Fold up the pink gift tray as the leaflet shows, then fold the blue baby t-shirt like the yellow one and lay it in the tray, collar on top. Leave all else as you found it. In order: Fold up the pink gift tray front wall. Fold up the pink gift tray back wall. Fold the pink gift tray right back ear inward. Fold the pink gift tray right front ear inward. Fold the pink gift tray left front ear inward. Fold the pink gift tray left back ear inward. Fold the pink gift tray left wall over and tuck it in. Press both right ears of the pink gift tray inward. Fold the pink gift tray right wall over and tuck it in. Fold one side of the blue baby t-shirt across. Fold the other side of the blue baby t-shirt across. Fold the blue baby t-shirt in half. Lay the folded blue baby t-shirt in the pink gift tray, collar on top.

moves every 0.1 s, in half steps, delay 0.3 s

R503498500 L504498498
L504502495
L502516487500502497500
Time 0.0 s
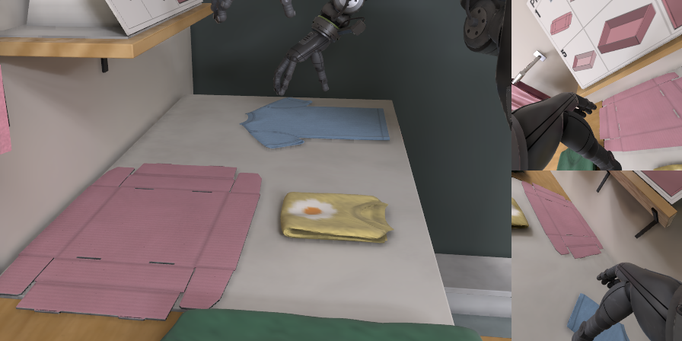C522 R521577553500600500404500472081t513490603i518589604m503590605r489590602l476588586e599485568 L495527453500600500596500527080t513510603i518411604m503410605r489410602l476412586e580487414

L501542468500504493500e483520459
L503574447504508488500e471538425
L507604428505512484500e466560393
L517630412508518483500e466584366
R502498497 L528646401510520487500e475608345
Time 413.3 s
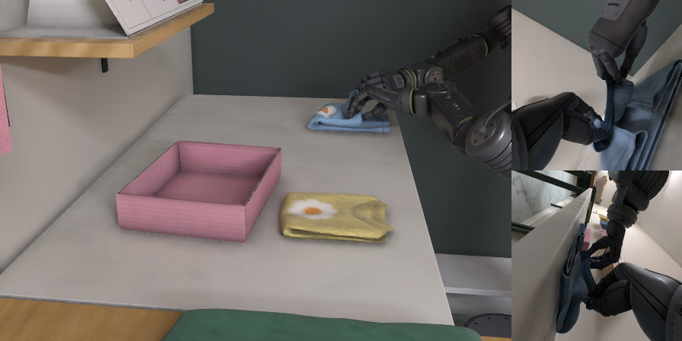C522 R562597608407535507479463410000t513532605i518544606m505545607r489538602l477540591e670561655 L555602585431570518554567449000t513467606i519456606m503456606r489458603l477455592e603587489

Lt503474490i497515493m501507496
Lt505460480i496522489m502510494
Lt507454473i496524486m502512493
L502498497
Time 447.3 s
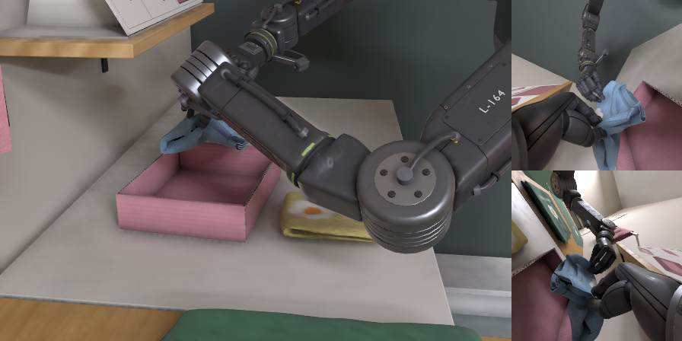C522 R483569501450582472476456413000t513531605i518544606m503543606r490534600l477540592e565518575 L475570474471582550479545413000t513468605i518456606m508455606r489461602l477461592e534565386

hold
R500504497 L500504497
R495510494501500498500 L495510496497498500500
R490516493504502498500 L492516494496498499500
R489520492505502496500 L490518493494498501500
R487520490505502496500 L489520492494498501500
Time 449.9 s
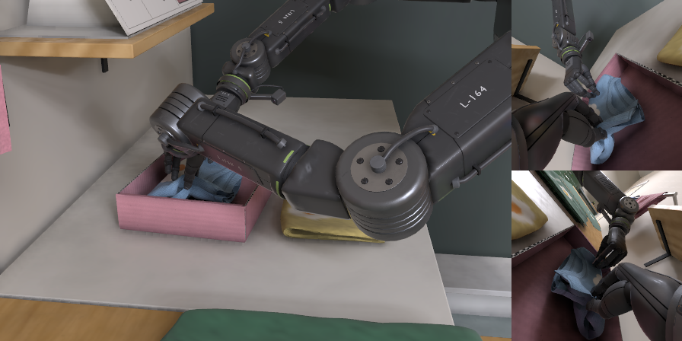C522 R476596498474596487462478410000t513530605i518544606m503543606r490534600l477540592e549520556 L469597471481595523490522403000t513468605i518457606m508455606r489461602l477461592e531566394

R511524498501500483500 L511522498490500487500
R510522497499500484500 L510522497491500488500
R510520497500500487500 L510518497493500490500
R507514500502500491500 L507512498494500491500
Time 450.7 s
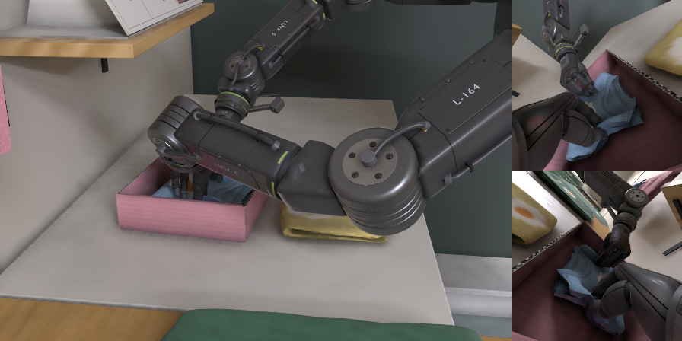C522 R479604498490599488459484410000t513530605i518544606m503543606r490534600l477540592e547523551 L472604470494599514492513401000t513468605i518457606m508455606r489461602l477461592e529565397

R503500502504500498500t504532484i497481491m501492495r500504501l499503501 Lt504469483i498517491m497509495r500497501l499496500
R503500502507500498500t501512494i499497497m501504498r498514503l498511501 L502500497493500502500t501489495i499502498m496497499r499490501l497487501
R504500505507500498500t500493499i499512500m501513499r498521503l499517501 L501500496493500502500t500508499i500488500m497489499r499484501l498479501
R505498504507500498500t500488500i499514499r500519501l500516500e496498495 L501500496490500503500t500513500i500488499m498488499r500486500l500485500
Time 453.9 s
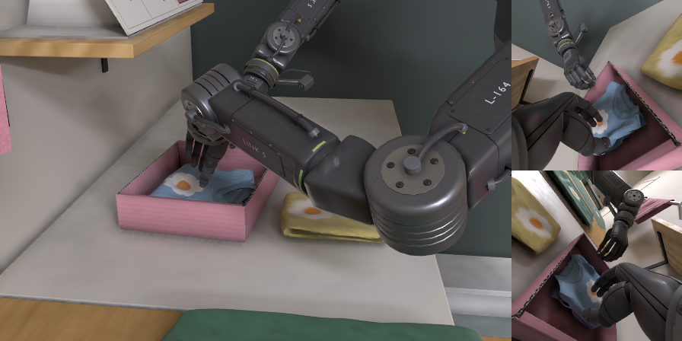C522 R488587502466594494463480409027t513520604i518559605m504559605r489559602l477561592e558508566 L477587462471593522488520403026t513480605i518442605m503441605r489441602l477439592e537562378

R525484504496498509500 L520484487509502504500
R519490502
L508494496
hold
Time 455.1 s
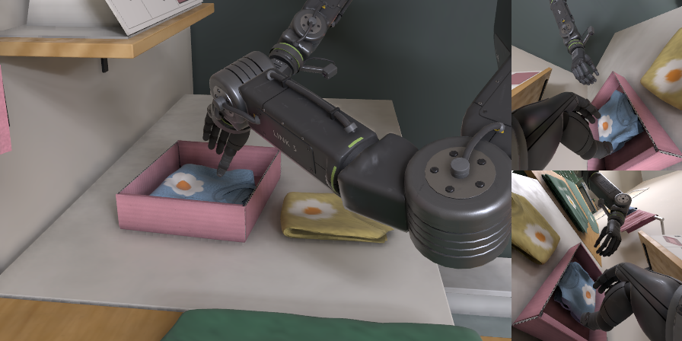C522 R498579507462592494459478412059t513504605i518575605m504575605r489576602l477577591e565499571 L486579455467592521496520402057t512495605i518425605m503425605r489426602l477423591e542558368

R539470535504518491500i500505499r500507500e540466513 L533468467488478493500i500494499l499494497
R541474536504518491500e545484527 L533472467490478493500l499495497
R545474540500518490500e555494540 L533474463499478492500
R552474544496518489500e566504548 L538474456506478489500l500498499
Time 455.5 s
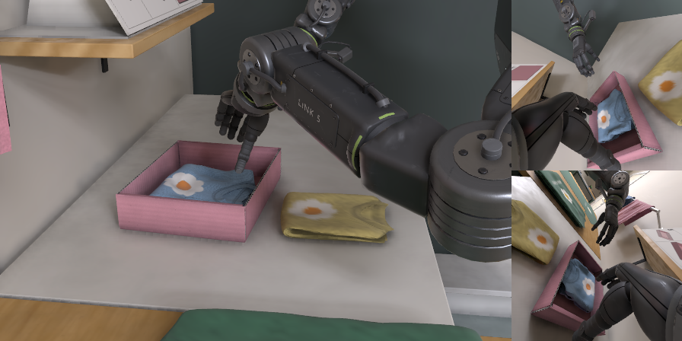C522 R504574513466594501449482416081t513490603i518588605m504589605r489590602l477586587e571489571 L491573449469594510510514401080t512510603i518412605m503411605r489410602l477414587e545552362

R555474547489518492500e579518558 L539474452512478487500
R555476550483518492500e588532562 L538474451518478486500
R554478551479518494500e595540560 L536476452521478486500
R552480550478518493500e599552558 L535480454521478486500
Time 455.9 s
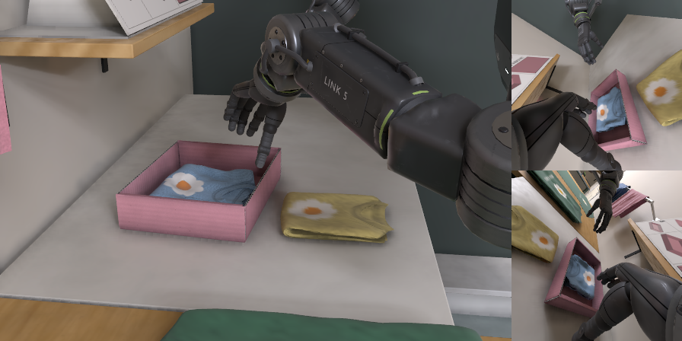C522 R511570519470595502440482422081t513489603i518589604m504589605r489590602l477586587e582490579 L496569442472596509522515404080t512510603i518412605m503410605r489410602l477413586e551545355

R551482549478518493500e600560551 L534482455518480486500
R549484548479516494500e597566541 L531484459518482486500
R547486544479514494500e597566534 L530486460517482488500
R544488541481514495500e592572525 L526490462516482489500
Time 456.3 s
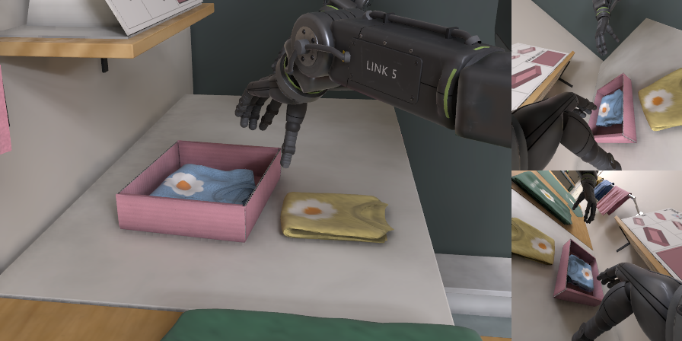C522 R520566528473596493432476431081t513489603i518589604m504589605r489590602l477586587e599498590 L502566435478596517535524409080t512510603i518412605m503410605r489410602l476412586e562526345

R541490536484512495500e582574517 L522492464514482491500
R534492531488510496500e570566510 L517494468512486491500
R521494519492506497500
R511498508 L506498489504496498500
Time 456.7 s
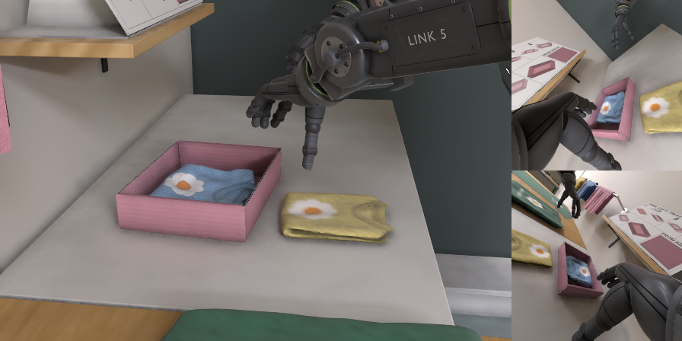C522 R527564535474595484425470440081t513489603i518589604m504589605r489590602l477586587e615510595 L507564429483595524545529416080t512510603i518412605m503410605r489410602l476412586e569506345

L501500496501498498500
hold
hold
hold
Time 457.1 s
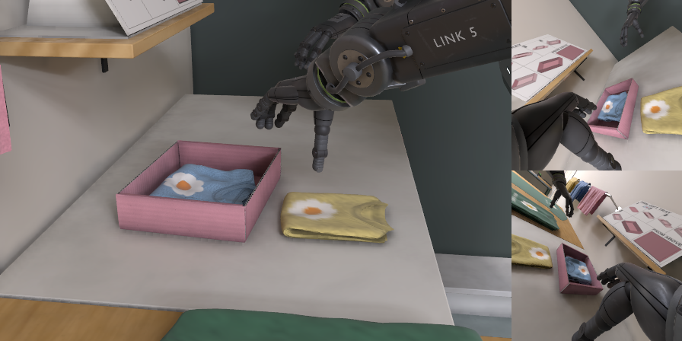C522 R530564537475595482423469443081t513489603i518589604m504589605r489590602l477586587e621515595 L508564426484595527550531419080t512510603i518412605m503410605r489410602l476412586e572504344

hold
hold
hold
hold
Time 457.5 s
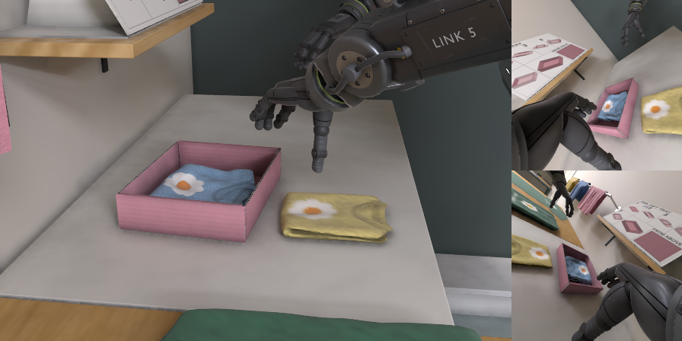C522 R530564537475595482424469443081t513489603i518589604m504589605r489590602l477586587e621515595 L508564426484595527550531419080t512510603i518412605m503410605r489410602l476412586e572503344

hold
hold
hold
hold
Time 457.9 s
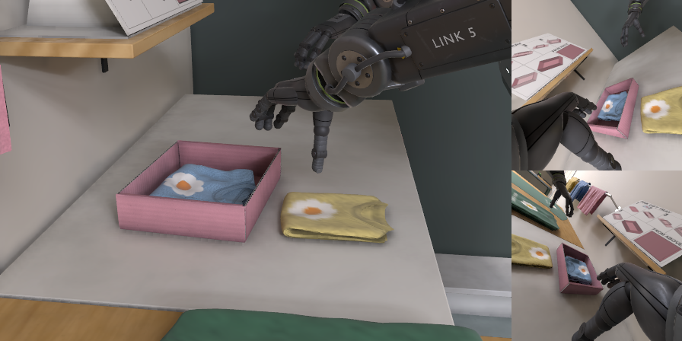C522 R530564537475595482423470443081t513489603i518589604m504589605r489590602l477586587e621515595 L508564426484595527550531419080t512510603i518412605m503410605r489410602l476412586e572503344

hold
hold
hold
hold
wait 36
done
